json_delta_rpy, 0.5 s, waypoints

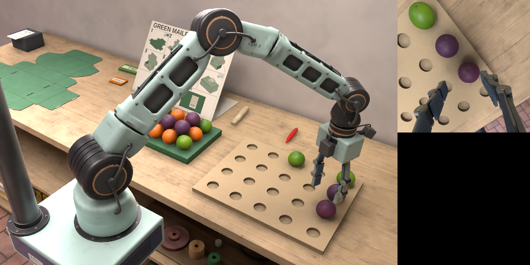R 474 -362 106, 0 1 -100, -42 -91 -1, 67. Base. Camera -401 -537 842, 69 46 -56, 56 -83 0

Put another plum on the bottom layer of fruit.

{"arm": {"position": {"x": -0.8, "y": -13.1, "z": -7.0}, "rotation": {"roll": 0.0, "pitch": -0.3, "yaw": -0.9}}}
